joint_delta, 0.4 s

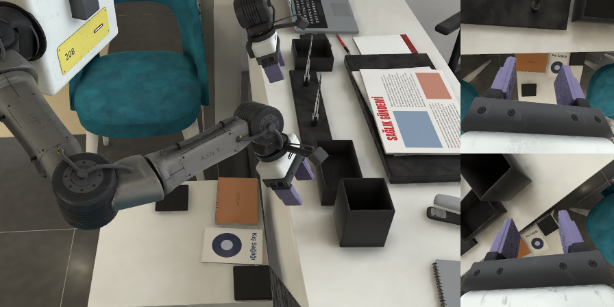R joints 74 35 -76 92 54 -74 64, 652 -162 933, 50 7 -86, -8 -99 -12, 58. L joints 76 51 -82 123 58 -88 86, 493 216 941, 39 6 -92, 25 -97 4, 58. Torso joints 292. Base. Camera 782 -916 1707, -25 70 -67, 94 35 1

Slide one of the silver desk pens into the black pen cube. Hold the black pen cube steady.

R496448486383494629300500 L480555486503439577396500 B500500500
